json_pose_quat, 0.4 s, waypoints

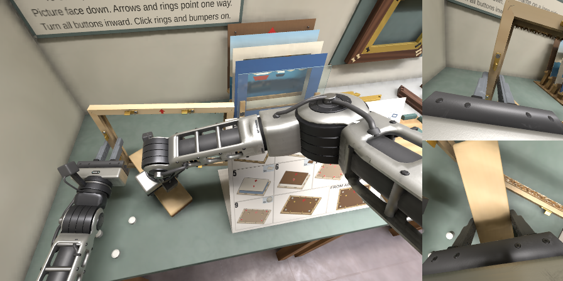R 364 166 35, 21 20 -96, 73 -68 2, 71. L 427 305 124, 99 11 1, 11 -99 0, 21. Base. Head 5 50. Camera 116 6 534, 64 6 -76, 9 -100 0
{"right": {"position": [0.364, 0.166, 0.035], "rotation": [0.051, -0.907, -0.395, -0.139], "gripper": 0.071}, "left": {"position": [0.427, 0.305, 0.124], "rotation": [0.038, -0.701, -0.039, -0.711], "gripper": 0.021}, "base": [0.000, 0.000, 0.000], "head": [0.087, 0.871]}

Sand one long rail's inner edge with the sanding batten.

{"right": {"position": [0.382, 0.185, 0.036], "rotation": [0.049, -0.907, -0.395, -0.139], "gripper": 0.061}, "left": {"position": [0.428, 0.305, 0.122], "rotation": [0.037, -0.703, -0.040, -0.709], "gripper": 0.000}}
